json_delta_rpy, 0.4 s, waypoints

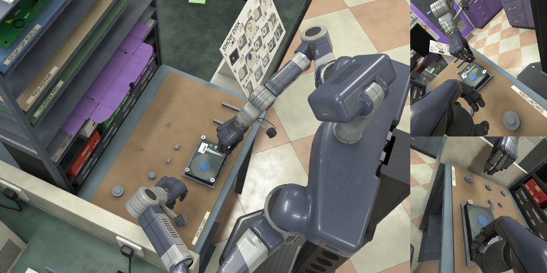R 332 -65 931, 0 1 -100, 55 83 0, 0, tips 16 42 122, 23 52 124, 7 56 126, -10 42 56, -22 42 51. L 403 203 983, 0 0 -100, 17 99 0, 24, tips 15 -27 124, 24 -66 125, 7 -66 125, -10 -40 66, -21 -39 60. Base. Camera 129 654 2359, 18 -45 -88, -91 -42 3

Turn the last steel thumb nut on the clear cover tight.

{"right": {"position": {"x": 1.5, "y": -3.3, "z": -0.9}, "rotation": {"roll": -0.7, "pitch": -0.6, "yaw": -37.6}, "thumb": {"thumb_x": -0.3, "thumb_y": 4.4, "thumb_z": -1.2}, "index": {"index_x": -0.1, "index_y": -2.3, "index_z": -0.7}, "middle": {"middle_x": -1.9, "middle_y": -9.3, "middle_z": -4.1}, "ring": {"ring_x": -0.4, "ring_y": 0.5, "ring_z": -0.2}, "little": {"little_x": 0.6, "little_y": -0.8, "little_z": 0.2}}, "left": {"position": {"x": 0.3, "y": -0.3, "z": 0.0}, "rotation": {"roll": 0.1, "pitch": 0.0, "yaw": 0.0}, "thumb": {"thumb_x": 0.4, "thumb_y": 0.6, "thumb_z": 0.0}, "index": {"index_x": 0.0, "index_y": 0.1, "index_z": 0.0}, "middle": {"middle_x": -0.2, "middle_y": -0.5, "middle_z": 0.0}, "ring": {"ring_x": -0.1, "ring_y": -0.1, "ring_z": -0.8}, "little": {"little_x": 0.3, "little_y": 0.1, "little_z": 0.1}}, "base": {"forward": -0.2, "left": -0.1, "turn_left": 0.0}}
